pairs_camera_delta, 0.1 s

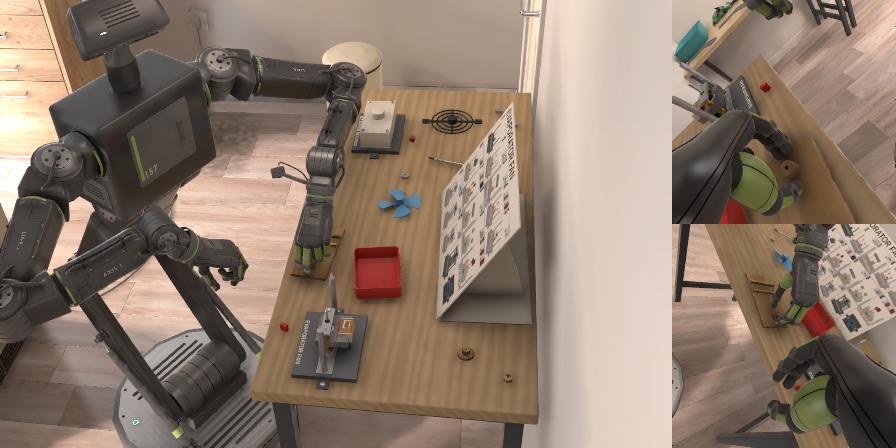R -228 116 1759, 7 75 65, 87 -37 34, 20, tips 15 29 125, 24 65 125, 6 64 125, -10 40 66, -21 39 60. L -56 81 1912, 6 75 66, 26 -65 72, 32, tips 15 -23 124, 24 -71 125, 7 -71 125, -10 -40 66, -22 -39 59. Base. Camera 2193, -7 -75 -65

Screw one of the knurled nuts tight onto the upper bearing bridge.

R: position x=+0 y=+0 z=+0 grip=+1 thumb thumb_x=+0 thumb_y=+0 thumb_z=+0 index index_x=+0 index_y=+1 index_z=+0 middle middle_x=+0 middle_y=+0 middle_z=+0 ring ring_x=+0 ring_y=+0 ring_z=+0 little little_x=+0 little_y=+0 little_z=+0 | L: position x=+0 y=+0 z=+0 grip=-2 thumb thumb_x=+0 thumb_y=-2 thumb_z=+0 index index_x=+0 index_y=+2 index_z=+0 middle middle_x=-1 middle_y=+2 middle_z=+0 ring ring_x=+0 ring_y=+0 ring_z=+0 little little_x=+0 little_y=+0 little_z=+0 | base forward=+0 left=+0 turn_left=+0.0
